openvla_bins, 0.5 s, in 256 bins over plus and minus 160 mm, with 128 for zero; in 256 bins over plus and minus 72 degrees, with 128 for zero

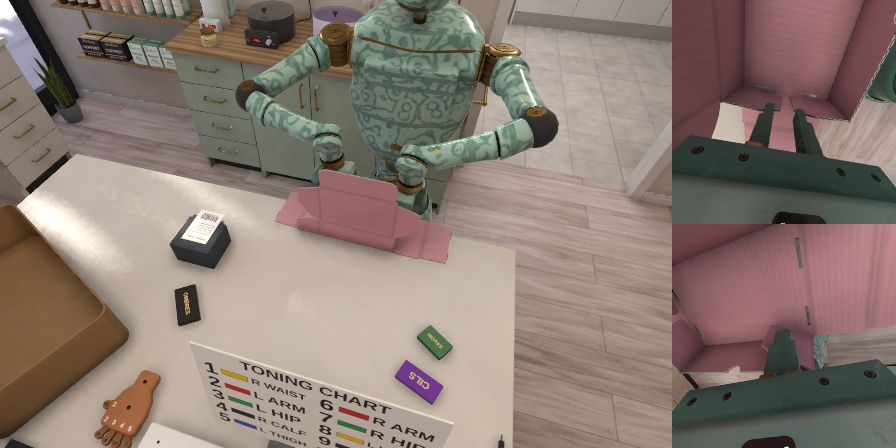R 18 -85 1238, 20 70 69, -93 -9 36, 0. L 192 -16 1152, 0 66 75, 36 -70 62, 27. Base. Camera 938, -1 -65 -76

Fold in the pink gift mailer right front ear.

114 131 117 128 128 128 0 128 128 128 128 128 128 67 128 128 128
